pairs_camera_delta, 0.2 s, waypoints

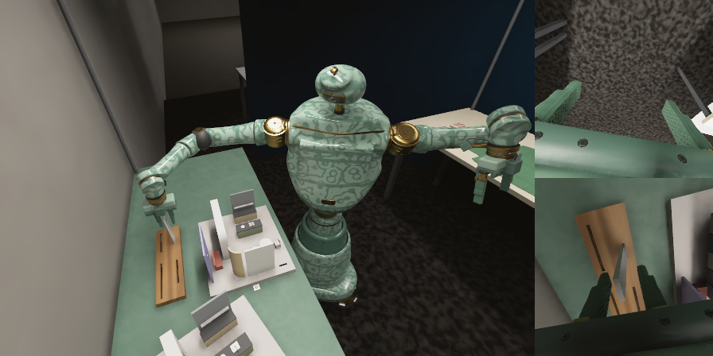R -399 175 1042, 4 78 62, 95 -23 22, 36. L 663 44 772, 15 90 41, 91 -29 30, 110. Base. Camera 908, -5 -79 -62

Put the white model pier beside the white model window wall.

R: position x=+1 y=+9 z=+8 rotation rx=-0.2 ry=+0.2 rz=-0.2 | L: position x=+0 y=-1 z=+1 rotation rx=+0.1 ry=+0.1 rz=+0.4 | base forward=+0 left=+0 turn_left=+0.0
